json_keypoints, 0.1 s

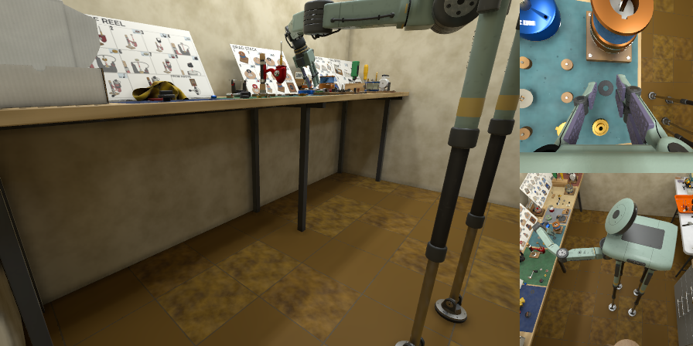R 842 -127 840, -8 -44 -89, -97 -18 17, 31. Base. Camera -111 862 802, 78 -55 -30, -58 -82 -2
{"arm": {"points": [850.9, -73.8, 947.7, 866.5, -122.1, 836.0, 816.7, -131.4, 844.9]}, "base": [0.0, 0.0, 0.000]}

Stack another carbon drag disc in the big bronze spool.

{"arm": {"points": [850.6, -86.7, 928.3, 850.9, -137.8, 819.2, 831.6, -141.4, 822.7]}, "base": [0.1, 0.0, 0.000]}
